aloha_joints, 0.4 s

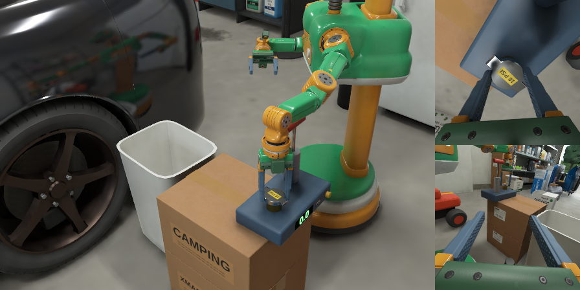R joints -13 38 9 105 -55 85 -87, 270 -101 586, 6 100 -7, 100 -6 3, 80. L joints 66 68 -41 28 -120 91 -132, 293 550 531, 1 7 -100, -100 -6 -1, 54. Torso joints 419. Camera 403 1425 1294, 3 -83 -56, -100 -1 -5
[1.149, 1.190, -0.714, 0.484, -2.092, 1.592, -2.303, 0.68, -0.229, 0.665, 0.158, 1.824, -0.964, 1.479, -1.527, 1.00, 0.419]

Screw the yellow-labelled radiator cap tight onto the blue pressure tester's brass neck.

[1.108, 1.214, -0.704, 0.549, -2.064, 1.603, -2.267, 0.56, -0.229, 0.665, 0.158, 1.825, -0.964, 1.479, -1.526, 1.00, 0.419]
